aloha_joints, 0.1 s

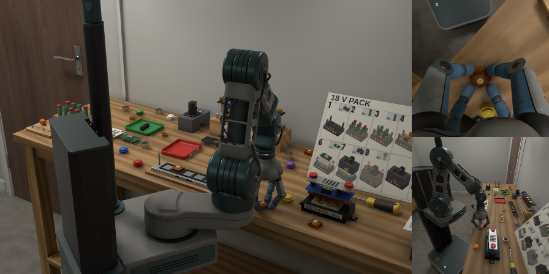R joints 32 -71 7 138 0 35 10, 401 78 18, 0 0 -100, 87 49 0, 39, tips 0 -29 157, 29 0 157, 0 29 157, -29 0 157. Torso joints 587. Base. Camera -407 -1153 875, 41 82 -40, 89 -45 0
[0.553, -1.243, 0.125, 2.413, 0.000, 0.607, 0.175, 0.24, 0.000, -0.029, 0.157, 0.029, 0.000, 0.157, 0.000, 0.029, 0.157, -0.029, 0.000, 0.157, 0.587, 0.000, 0.000, 0.000]

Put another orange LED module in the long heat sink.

[0.552, -1.243, 0.127, 2.413, 0.000, 0.606, 0.174, 0.19, 0.000, -0.024, 0.157, 0.025, 0.000, 0.157, 0.000, 0.024, 0.157, -0.025, 0.000, 0.157, 0.587, 0.000, 0.000, -0.001]
